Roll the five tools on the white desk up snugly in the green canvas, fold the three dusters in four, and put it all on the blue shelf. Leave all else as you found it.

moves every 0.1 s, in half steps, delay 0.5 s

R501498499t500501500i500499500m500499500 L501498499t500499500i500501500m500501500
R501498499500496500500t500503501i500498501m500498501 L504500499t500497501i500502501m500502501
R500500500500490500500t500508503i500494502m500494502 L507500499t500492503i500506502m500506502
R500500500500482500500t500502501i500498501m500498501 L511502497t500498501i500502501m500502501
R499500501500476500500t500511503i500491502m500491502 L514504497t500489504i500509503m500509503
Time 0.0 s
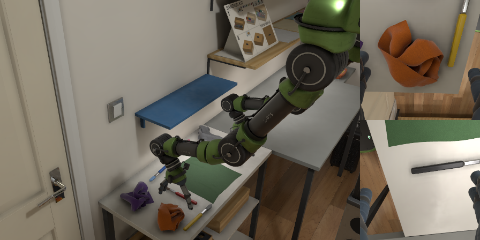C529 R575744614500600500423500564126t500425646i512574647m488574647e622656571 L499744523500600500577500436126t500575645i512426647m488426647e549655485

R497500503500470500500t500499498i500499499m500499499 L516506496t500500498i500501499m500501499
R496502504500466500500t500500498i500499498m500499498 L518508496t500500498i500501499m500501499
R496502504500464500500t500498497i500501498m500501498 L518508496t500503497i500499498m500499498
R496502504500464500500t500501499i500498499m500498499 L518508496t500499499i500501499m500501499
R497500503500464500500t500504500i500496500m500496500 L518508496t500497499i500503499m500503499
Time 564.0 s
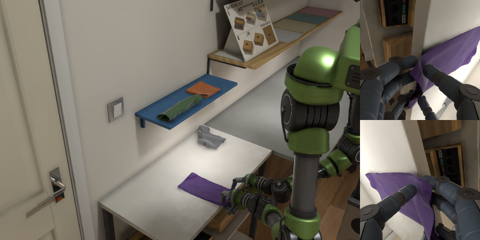C529 R564766558444573538548566442004t500488645i512509647m488510646e678697547 L552765539463573558437435542005t500511645i512490647m488489647e586694424

Rt500505498i500494497m500496498 Lt500494498i500505498m500505498
Rt500510495i500490495m500492496 Lt500489495i500508496m500508496
Rt500515494i500488494m500490495 Lt500484493i500511495m500510495
Rt500516493i500487494m500489495 Lt500484493m500511495
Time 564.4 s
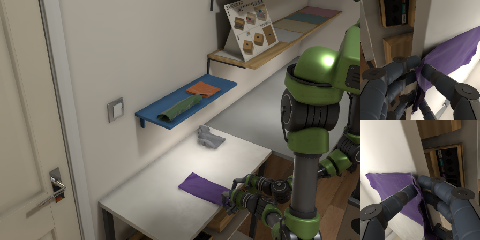C529 R565766557444573538548566442000t500489647i512505649m488507648e678697547 L552765539463573558437435542000t500508647i512492648m488492648e586694424

Lm500511495
R499484501 L497484503i500512495
R494462503499502499500 L493462504501500499500
R491446506497502497500 L489446505500500497500
R491444506497504497500 L487442507499500496500
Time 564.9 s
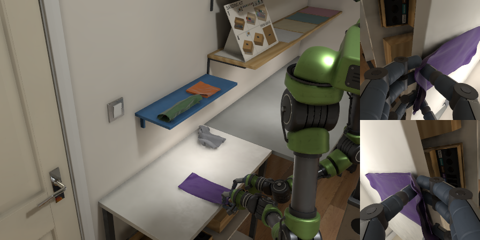C529 R564766557444573538548566442000t500490646i512504648m488506647e678697547 L552765539463573558437435542000t500508647i512493648m488494648e586694424

R493446507497504497500 L487444507499500496500
R493448507497504497500 L487448507499500496500
R491446508497504497500 L487446507499502496500
R490444510496504496500 L489446508499502496500
R490444510494504497500 L489442508497502494500
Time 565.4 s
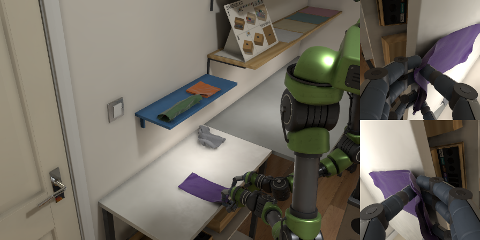C529 R564761558445574538548565441000t500490646i512504648m488506647e679697547 L551760540464573558436435542000t500508647i512493648m488494648e588693422

R490442510494504497500 L487442510496502496500
R490442510494506497500 L487442510496504496500
R489442511494506497500 L489442511496504496500
R489442511494506497500 L489442511497504494500
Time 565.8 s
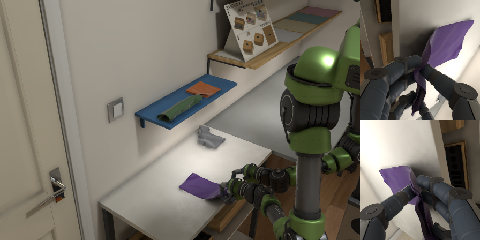C529 R562753559447576538547564439000t500490646i512504648m488506648e680697546 L549752541466575557435437543000t500508647i512493648m488494648e590693421

R490442513493506496500 L489442511496502493500
R488432517492506497500 L486432514496502493500
R484418521490508496500 L483414520493502493500
R484404529489510494500 L481400527492504491500
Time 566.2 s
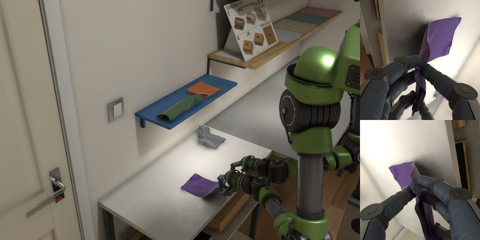C529 R560744560449578537547561436000t500490646i512504648m488506648e680697545 L547743543469577556434440545000t500508647i512493648m488494648e593693421

R485396537487510493500 L482394534490506490500
R489394544487510493500 L487394541490508490500
R491394551487508493500 L491394548490510490500
R495396558489508491500 L496396554489510491500
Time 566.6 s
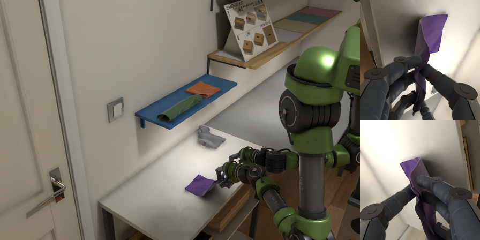C529 R558734563452580535546557432000t500490646i512504648m488506648e678697544 L545734545473579555432444547000t500508647i512493648m488494648e594693423

R496396562489508491500 L498396558489510491500
R500398564489508491500 L499398562489510491500
R503400567489508491500 L500400564489510491500
R507404568492508494500 L505402565492508491500
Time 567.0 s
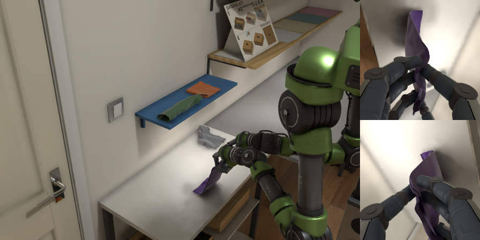C529 R556719568457584532545551426000t500490646i512504648m488506648e671699541 L543718550478583552431450552000t500508647i512493648m488494648e593697433

R512406569493508496500 L512404567493508493500
R519408571497508497500 L517408570
R524410574497510497500 L523410573497504497500
R527412577500510497500 L527412574497504497500
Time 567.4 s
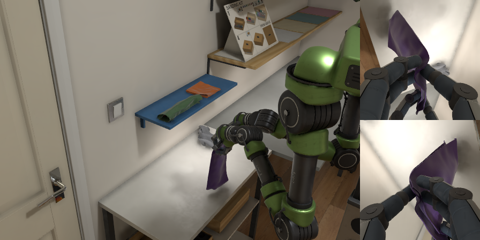C529 R555703577462588528544544421000t500490646i512504648m488506648e659700540 L542703559485586548431456558000t500508647i512493648m488494648e587700451

R528414578500508497500 L527412574497504497500
R528414578500508497500 L527412574
R530414577500508497500 L526412575497504500500
R528414578499508499500 L527414577497504500500
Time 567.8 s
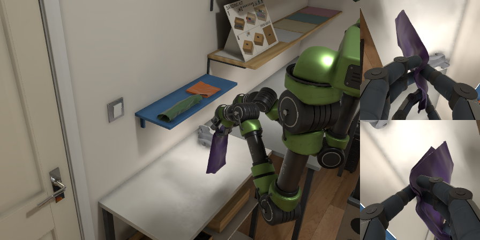C529 R557689588466590526542539418000t500490646i512504648m488507648e647699543 L544688570490588546433460562000t500507647i512493648m488494648e581698471

R527416580499508499500 L527416577499504499500
R526422584499508499500 L527420580499502499500
R524426588500508497500 L523424584499502499500
R523432592 L523430589
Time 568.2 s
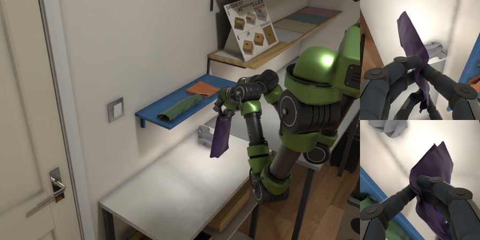C529 R561676600468591527539538416000t500490646i512504648m488507648e635697550 L548675582492589545434462564000t500507647i512493648m488494648e578693490

R521436597500506500500 L523434592
R520440598 L521438591499500501500
R518444594501506501500 L521442588
R516450585 L516448579500500503500
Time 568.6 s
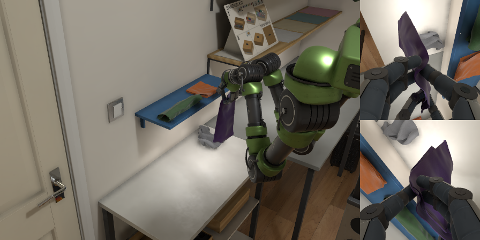C529 R564663613470591527536537414000t500490646i512504648m488507648e624692561 L551663595494590544435463567000t500507647i512493648m488494648e576685507

R513456574 L514454570
R510466554 L511464548501500501500
R505478531 L507478527
R503490514500502500500
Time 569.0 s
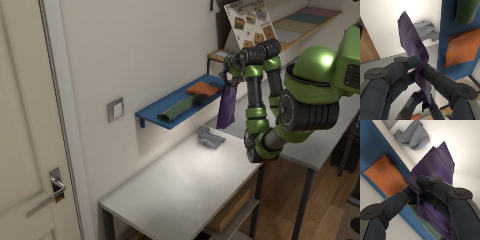C529 R567654628471592527534536413000t500490646i512504648m488507648e618685574 L555653609494590543436464568000t500507647i512493648m488494648e577674520

hold
hold
hold
hold
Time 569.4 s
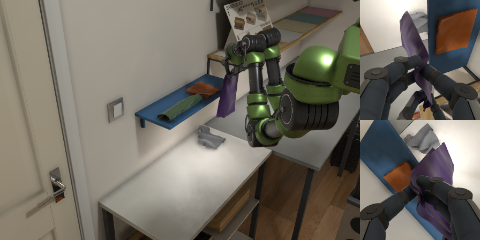C529 R569647639471592528533537413000t500490646i512504648m488508648e617680582 L557646620494590543437463568000t500507647i512493648m488494648e578667528

hold
hold
hold
L497498494
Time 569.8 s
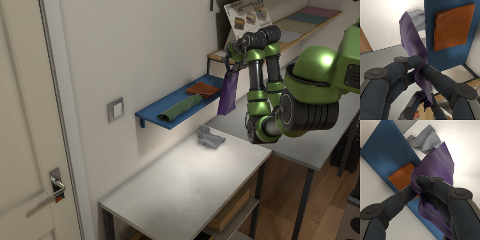C529 R570646640471592528533537413000t500490646i512504648m488508648e616680583 L557646621494590543437463568000t500507647i512493648m488494648e578666528

hold
hold
R491498503 L492496500
R483494511 L482492507
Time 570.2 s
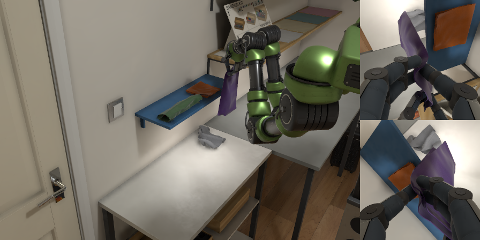C529 R570646640471592528533537413000t500490646i512504648m488508648e616680583 L557646621494590543437463568000t500507647i512493648m488494648e578666528

R470490521 L470488518
R461488526 L461486523
R453484532500500500500 L454484528
R449484533 L451482530
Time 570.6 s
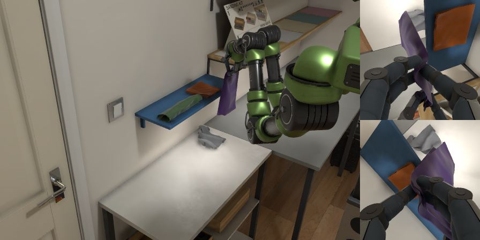C529 R570646640471592528533537413000t500490646i512504648m488508648e616680583 L557646621494590543437463568000t500507647i512493648m488494648e578666528

R447480535 L450480532
R447478535501500501500 L450476532
R450474535501498501500 L450474532
R451470533503498503500 L451468530501498501500
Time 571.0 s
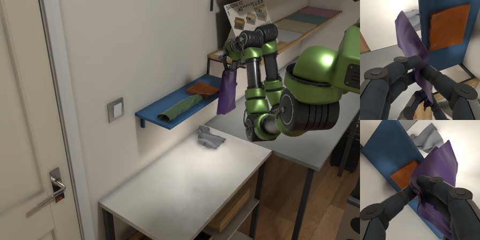C529 R565645643471592528533537413000t500490646i512504648m488508648e613677585 L553644625494590543437463568000t500507647i512493648m488494648e575663530

R453468532504498501500 L453466529
R453466532 L454464530504498501500
R454468530504498501500 L453466529
R454472530 L454470528504498501500
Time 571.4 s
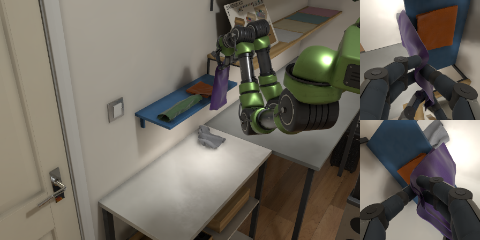C529 R558642649471592527534536413000t500490646i512504648m488507648e609671588 L546641630494590543437463568000t500507647i512493648m488494648e571657534

R457476528503498503500 L459476526503498503500
R461482523503498503500 L463480522503498503500
R471488517 L473488515
L483492505
